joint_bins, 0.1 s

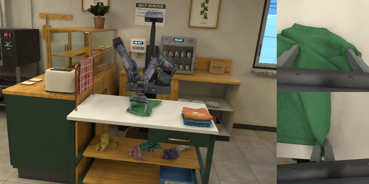R joints 1 41 13 127 -62 32 58, 346 -135 794, 0 1 -100, 19 -98 0, 5. L joints -29 78 -23 54 -11 27 26, 710 -29 800, 51 -6 -86, -11 -99 0, 110. Torso joints 492. Base. Camera 2509 166 1452, -96 -11 -27, -13 99 6

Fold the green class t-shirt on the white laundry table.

128 128 128 128 128 128 128 16 128 128 128 128 128 128 128 255 128 128 128 128
